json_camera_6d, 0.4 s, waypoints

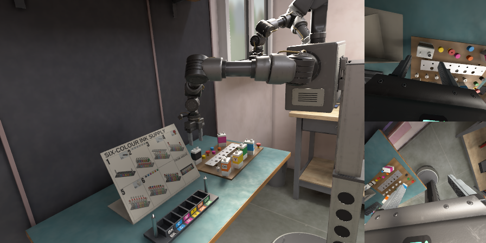R 495 -309 1487, 10 95 29, 89 -22 41, 110. L 76 107 1251, 11 95 28, 71 -27 66, 68. Base. Camera 606, -10 -95 -28
{"right": {"position": [0.495, -0.309, 1.487], "rotation": [-0.453, -0.212, 0.866, 0.885, -0.218, 0.410], "gripper": 0.110}, "left": {"position": [0.076, 0.107, 1.251], "rotation": [-0.701, -0.126, 0.702, 0.706, -0.269, 0.656], "gripper": 0.068}, "base": [0.000, 0.000, 0.000]}

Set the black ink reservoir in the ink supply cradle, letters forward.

{"right": {"position": [0.496, -0.309, 1.487], "rotation": [-0.453, -0.212, 0.866, 0.885, -0.219, 0.410], "gripper": 0.110}, "left": {"position": [0.076, 0.167, 1.273], "rotation": [-0.728, -0.125, 0.675, 0.679, -0.271, 0.682], "gripper": 0.068}, "base": [0.000, 0.000, 0.000]}
